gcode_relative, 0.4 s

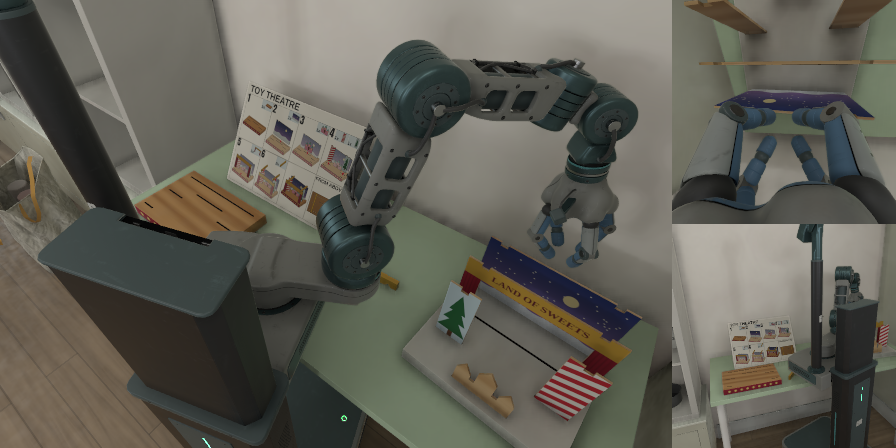R 245 -528 263, -8 -19 -98, 93 34 -14, 37, tips 0 -28 157, 28 0 157, 0 28 157, -28 0 157. Base. Camera -351 -286 809, 67 23 -71, 33 -94 0

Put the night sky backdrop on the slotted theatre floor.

G91 G1 X-1.7 Y-0.7 Z-1.8 A-0.1 B0.1 C0.3 S31.5
M100 (thumb) 0.0 4.2 -0.1
M100 (index) -4.3 0.0 -0.1
M100 (middle) 0.0 -4.9 0.2
M100 (ring) 4.3 0.0 -0.1
